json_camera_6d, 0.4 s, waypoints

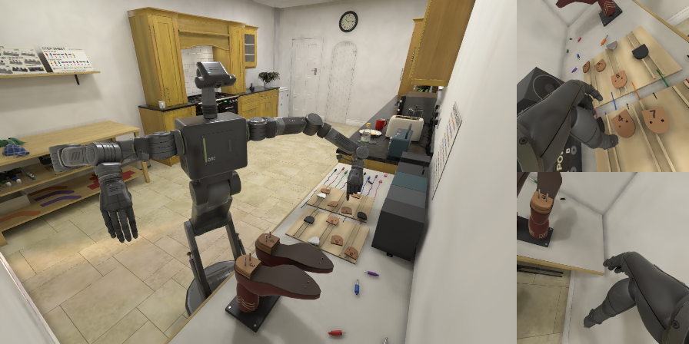R -385 157 712, 1 90 44, 53 36 -76, 96, tips 15 -12 123, 21 106 124, 4 106 125, -13 107 122, -28 104 102. L 482 119 1264, 0 90 44, 42 -40 82, 50, tips 15 -3 124, 15 -91 125, 6 -44 74, -10 -40 66, -22 -39 59. Base. Camera 778, 0 -90 -44
{"right": {"position": [-0.385, 0.157, 0.712], "rotation": [0.845, -0.238, 0.479, 0.535, 0.364, -0.762], "gripper": 0.096, "thumb": [0.015, -0.012, 0.123], "index": [0.021, 0.106, 0.124], "middle": [0.004, 0.106, 0.125], "ring": [-0.013, 0.107, 0.122], "little": [-0.028, 0.104, 0.102]}, "left": {"position": [0.482, 0.119, 1.264], "rotation": [-0.908, -0.185, 0.375, 0.418, -0.398, 0.816], "gripper": 0.050, "thumb": [0.015, -0.003, 0.124], "index": [0.015, -0.091, 0.125], "middle": [0.006, -0.044, 0.074], "ring": [-0.010, -0.040, 0.066], "little": [-0.022, -0.039, 0.059]}, "base": [0.000, 0.000, 0.000]}

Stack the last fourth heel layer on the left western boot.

{"right": {"position": [-0.384, 0.157, 0.712], "rotation": [0.845, -0.237, 0.479, 0.535, 0.364, -0.763], "gripper": 0.096, "thumb": [0.015, -0.012, 0.123], "index": [0.021, 0.106, 0.124], "middle": [0.004, 0.106, 0.125], "ring": [-0.013, 0.107, 0.122], "little": [-0.028, 0.104, 0.102]}, "left": {"position": [0.486, 0.203, 1.306], "rotation": [-0.912, -0.180, 0.370, 0.411, -0.405, 0.817], "gripper": 0.049, "thumb": [0.015, -0.003, 0.124], "index": [0.015, -0.091, 0.125], "middle": [0.006, -0.044, 0.074], "ring": [-0.010, -0.040, 0.065], "little": [-0.022, -0.039, 0.059]}, "base": [0.000, 0.000, 0.000]}
